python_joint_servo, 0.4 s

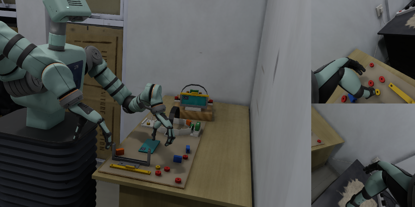R joints 25 140 -33 130 114 -25 35, 392 -403 305, 0 0 -100, 100 0 0, 81, tips 13 -10 103, 18 89 104, 3 90 105. L joints 45 20 -30 106 66 -109 79, 492 23 144, -15 -21 -96, -97 24 10, 48, tips 13 -9 104, 18 -69 106, 3 -70 105. Torso joints 238. Base. Camera 752 -1147 685, -23 92 -30, 96 26 6
right.servo_j([0.436, 2.452, -0.580, 2.262, 1.989, -0.437, 0.617])
right.gripper.move(0.081)
right.move_thumb(0.013, -0.010, 0.103)
right.move_index(0.018, 0.089, 0.104)
right.move_middle(0.003, 0.090, 0.105)
left.servo_j([0.777, 0.343, -0.527, 1.858, 1.149, -1.910, 1.377])
left.gripper.move(0.048)
left.move_thumb(0.013, -0.009, 0.104)
left.move_index(0.018, -0.069, 0.106)
left.move_middle(0.003, -0.070, 0.105)
torso.move(0.238)
base.move(0.000, 0.000, 0.000)

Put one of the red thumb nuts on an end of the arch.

right.servo_j([0.438, 2.452, -0.581, 2.262, 1.990, -0.437, 0.616])
left.servo_j([0.778, 0.294, -0.714, 1.679, 0.870, -1.589, 1.030])
left.move_index(0.018, -0.069, 0.105)
left.move_middle(0.003, -0.069, 0.105)
